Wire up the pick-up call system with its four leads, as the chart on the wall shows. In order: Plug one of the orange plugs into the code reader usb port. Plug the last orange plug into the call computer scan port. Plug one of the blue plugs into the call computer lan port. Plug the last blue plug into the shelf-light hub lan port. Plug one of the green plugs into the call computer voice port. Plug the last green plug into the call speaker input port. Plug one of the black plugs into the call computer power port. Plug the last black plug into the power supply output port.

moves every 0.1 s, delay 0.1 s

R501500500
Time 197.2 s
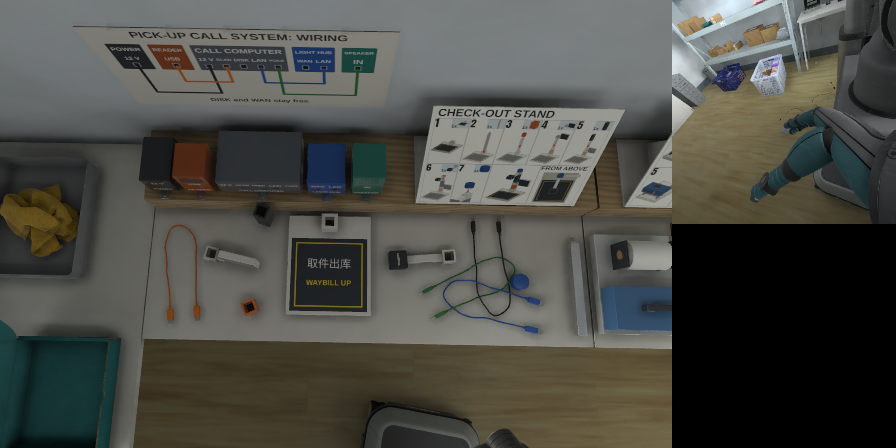C577 R629787172584552514494535407081t513490603i518589604m503590605e523755150

B501502500
B502507501
B505514502
B507522504
B510530505
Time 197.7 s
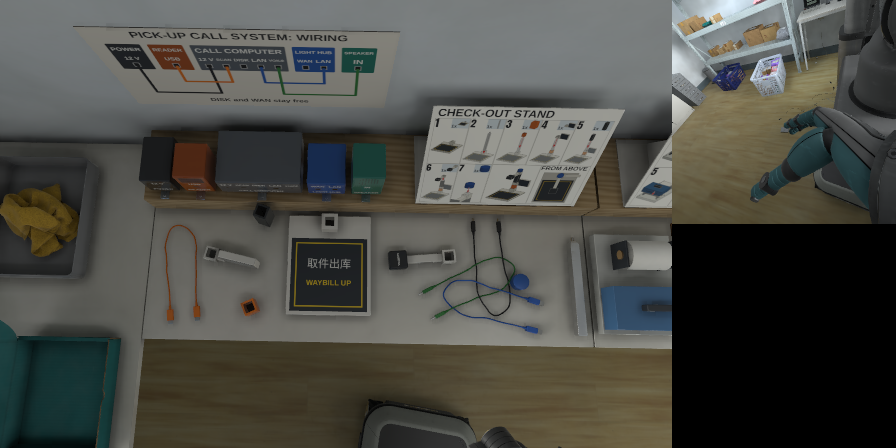C577 R626787174584552515494536407081t513490603i518589604m503590605e520755151

B512537506
B514543507
B516549508
B518555509
B519559510
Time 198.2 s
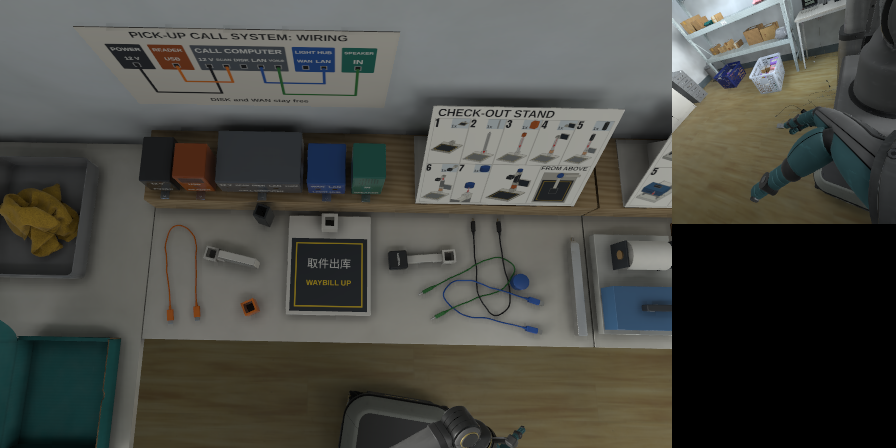C577 R604787185584552517497536407081t513490603i518589604m503590605e502755159

B520563510
B522567511
B523570511
B523572512
B523573512
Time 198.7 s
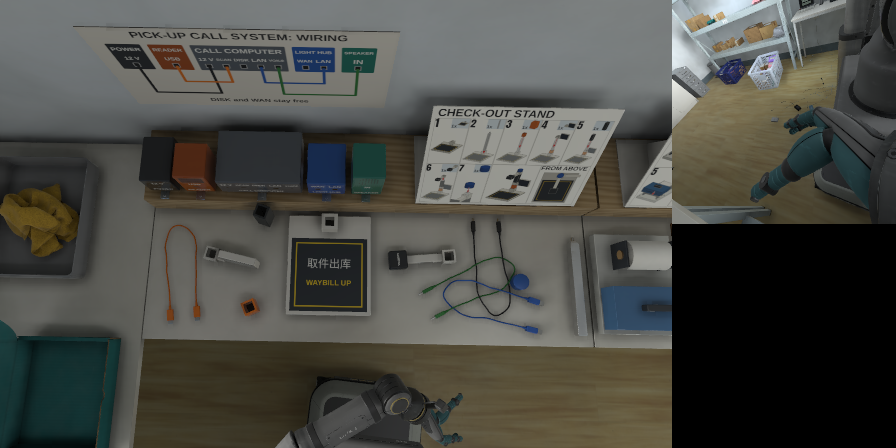C577 R570787203583552520500535407081t513490603i518589604m503590605e469755172

B523573512
B523572511
B523570511
B523568511
B521565511
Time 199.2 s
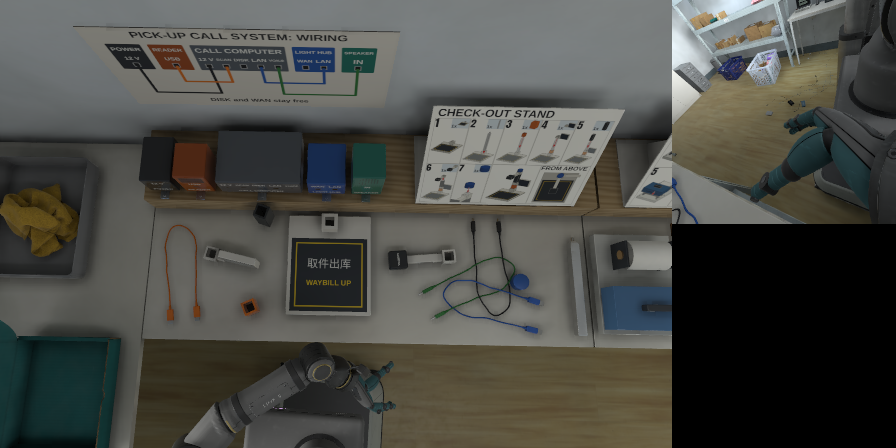C577 R532787220582552523504536407081t513490603i518589604m503590605e433755185

B520562510
B518557509
B517552509
B515546508
B513540506
